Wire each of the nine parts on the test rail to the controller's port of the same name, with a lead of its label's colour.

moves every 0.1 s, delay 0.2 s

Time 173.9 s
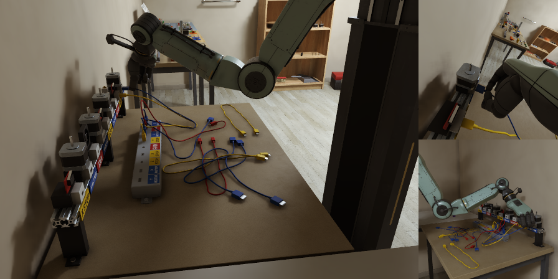C525 R435580526472596500496499600000t522544629i525563631m508552590r486549580e535556475

R498500500t500504498i501495497m500500498r500500499
Rm500500497r500500498
R497499499m500500497r500500497
R497499499t501505497i501495497m500500498
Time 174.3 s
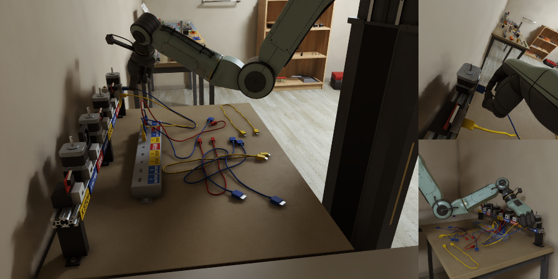C525 R435580526472596500496499600000t521545629i525562631m508552589r486549579e534556475

R496499499i501494497m500500498r500500498
R495499499t502506497i501494496
R495499499t502507497i501493496
R494499499m500500499r500501499
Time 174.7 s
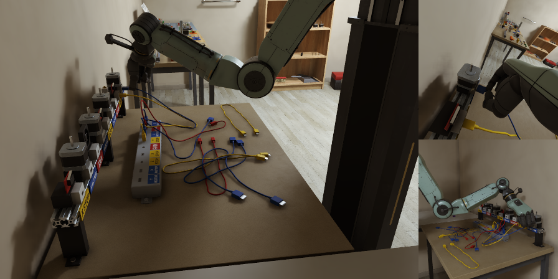C525 R435580526472596500496499600000t520545629i525562631m508553586r486549576e534556475

Rt503508496i502492495
R494498499
Rt503509495i502491494m500500499r500500499
hold
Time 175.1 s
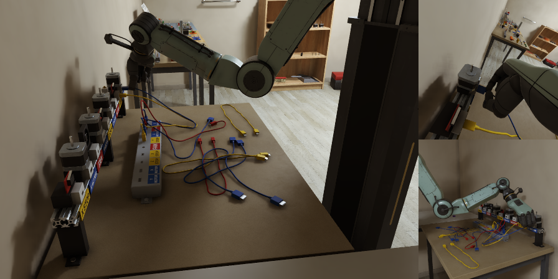C525 R434579527472596500496499600000t520545629i526562631m508553585r486549575e533556475

Rt503510495i501489494m500500499
R495499498
R497500499t503506496i500495495m500500501r500500501
R499500499t501497499i497505498m500500504r500499504
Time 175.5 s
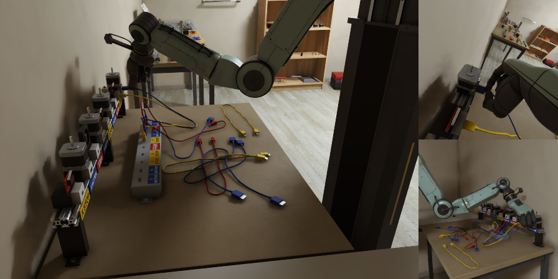C525 R435579527473596500496499600000t521545629i528563632m508553584r486549574e533556475

R500500500t501491501i496513499m500500506r500499505
R502499500t501489502i497515501
R503497500t500493500i498510501r500500502
R504494501i499503500
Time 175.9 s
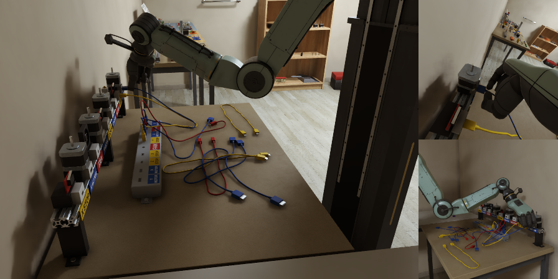C525 R434580526472596500496499600003t522540629i525571630m508552589r486548579e534556475

R505487501t500500499
R506480501
R507472500
R507468499
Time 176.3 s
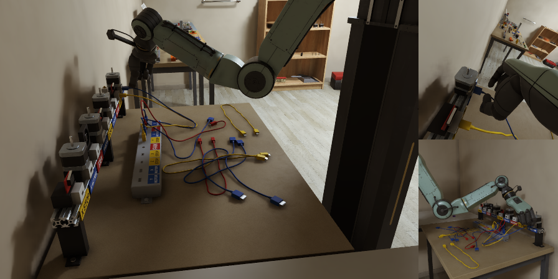C525 R436575527472596500496499600011t522535628i523577631m508553590r486548580e534556475

R505475500
R503486500
R501493500
R501496500
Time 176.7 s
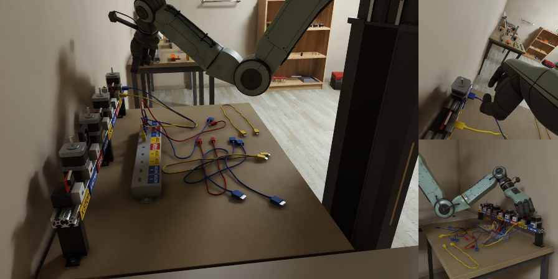C525 R439564527472596500496499600010t522535628i523577631m508553590r486548580e532555476

hold
hold
hold
R506503499500498500500t500503500i501497500
R514507497500495501500t500504499i501496499m500500499r500500499
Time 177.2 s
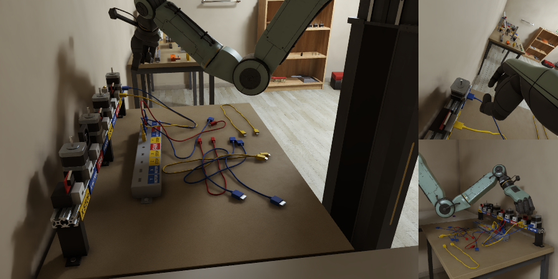C525 R440562527472596500496499600010t522535628i523577631m508553590r486548580e531554477

R523512495499492501500t500501500i500499500m499500500r501500500
R532516494499489500500t500501499i500498499r500500499
R541521492499486501500t501506497i501493497m500500497r500500497
R547524491498484502500t500500501i500500501m501500500r500500501
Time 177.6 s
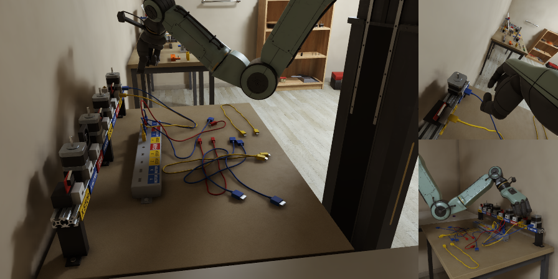C525 R445565526472596498489499599006t523538628i524574630m508553589r487548579e538558476

R549525490498483502500m500500501
R550525490499482501500i499504502r500500502
R549525490499482501500
R548525490498483501500
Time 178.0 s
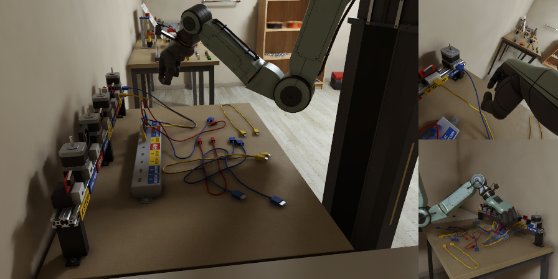C525 R465575522471595489465501594004t523539628i524573630m508552589r487548580e563566471

R549526490498484501500
R549525490499484501500
R546524490499485501500
R541522490500486501500
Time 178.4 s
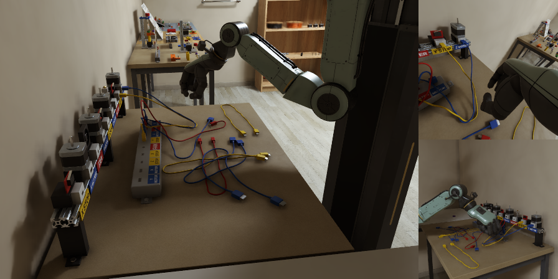C525 R487586517474594480442501581006t522538629i524575631m508553589r487548580e586567458

R533519492500489500500
R525514494500492500500
R515509497501495499500
R507505498
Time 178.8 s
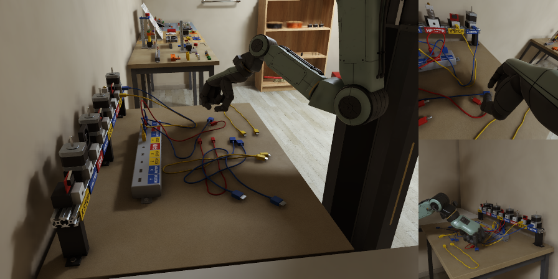C525 R505596513477594474426500568006t522538629i524575631m508553589r487548580e594565444

R502502499500499500500
R501500500
hold
hold
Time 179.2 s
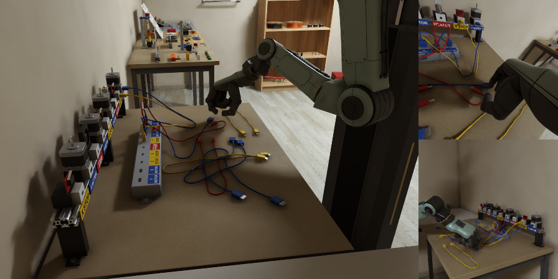C525 R509598512478594474423500564006t522538629i524575631m508553589r487548580e595564440

hold
R496502496500505499500
R491505491500510499500
R490505488500512500500
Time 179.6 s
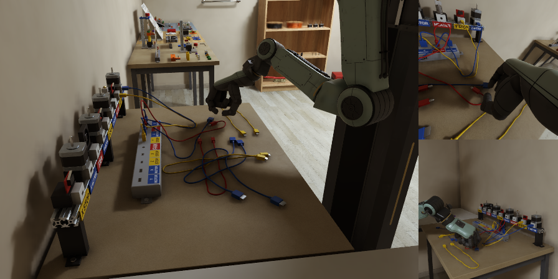C525 R509598512478594474424500565006t522538629i524575631m508553589r487548580e594564440

R491505489500512500500
R494507493500507500500
R498510496
R502508495
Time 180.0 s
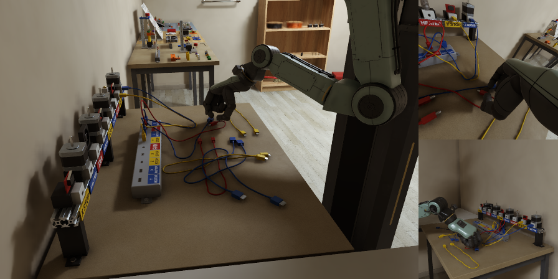C525 R505601507475594478436501577006t522538629i524575631m508553589r487548580e602562440

R506504492
R507501492
R507501492
R506501492
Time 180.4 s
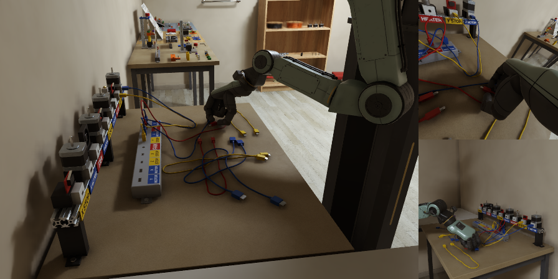C525 R507604505474594478436501577006t522538629i524575631m508553589r487548580e606561438

R506501493
R505501498
R503502502t500503500i500498500
R502503503t500507500i501495500
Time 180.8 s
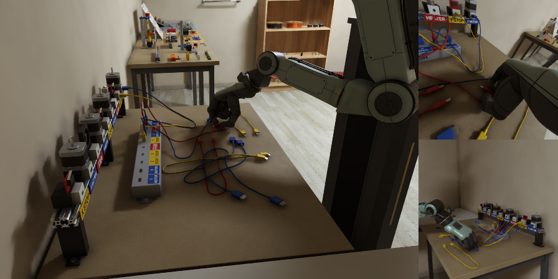C525 R509604502474594478436501577006t522538629i524575631m508553589r487548580e609559435

R501503503i501495500
R501502501i501494500
Rt500501498i500496498
R500501500t501510493i502489493m500500497r500500497
